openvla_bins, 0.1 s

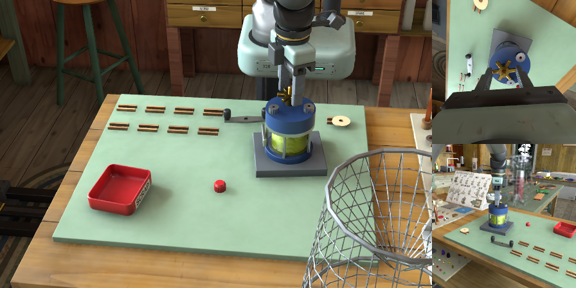R 151 -106 1290, 3 80 60, 34 55 -76, 52. Base. Camera 855, -3 -80 -59

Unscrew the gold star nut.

128 128 128 127 96 105 97 128 128 128
